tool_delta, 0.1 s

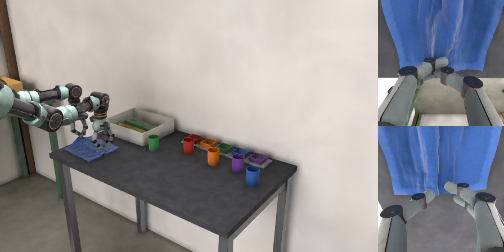R -421 795 1686, -3 100 3, 64 0 77, 22, tips 0 -18 143, 12 14 146, -12 28 147. L -559 793 1800, 4 100 -4, -64 0 -77, 0, tips 0 -5 141, 12 3 143, -12 -16 144. Base. Camera 844, 0 38 92, 100 1 0

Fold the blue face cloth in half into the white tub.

R501500503500500500531t500482501i500521501m500507500 L500500500t500482486i500516490m500515495 B500500500
